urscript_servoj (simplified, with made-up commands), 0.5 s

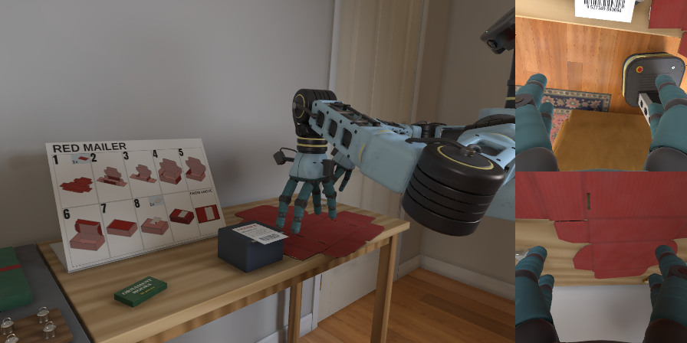R joints 84 30 -81 104 64 -83 -18, 527 -39 119, 42 12 -90, -5 99 11, 112, tips 19 -66 131, 19 66 131, -19 66 131, -19 -66 131. L joints -14 81 31 123 91 -109 116, 353 394 149, 0 0 -100, -6 -100 0, 112, tips 19 66 131, 19 -66 131, -19 -66 131, -19 66 131. Torso joints 580. Base. Camera 11 989 361, 62 -77 -18, -78 -63 4
right: servoj([1.4597, 0.5238, -1.4196, 1.8223, 1.1151, -1.4402, -0.3092])
right: rq_move(0)
right: set_thumb([0.019, -0.066, 0.131])
right: set_index([0.019, 0.066, 0.131])
right: set_middle([-0.019, 0.066, 0.131])
right: set_ring([-0.019, -0.066, 0.131])
left: servoj([-0.2497, 1.4084, 0.5365, 2.1404, 1.5915, -1.8938, 2.0173])
left: rq_move(0)
left: set_thumb([0.019, 0.066, 0.131])
left: set_index([0.019, -0.066, 0.131])
left: set_middle([-0.019, -0.066, 0.131])
left: set_ring([-0.019, 0.066, 0.131])
set_torso([0.580])
set_base([0.000, 0.000, 0.0000])

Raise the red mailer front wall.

right: servoj([1.4598, 0.5238, -1.4191, 1.8220, 1.1159, -1.4403, -0.3095])
left: servoj([0.0988, 1.4426, 0.1857, 2.1666, 1.6396, -1.8534, 1.5527])
set_base([0.000, 0.000, 0.0006])
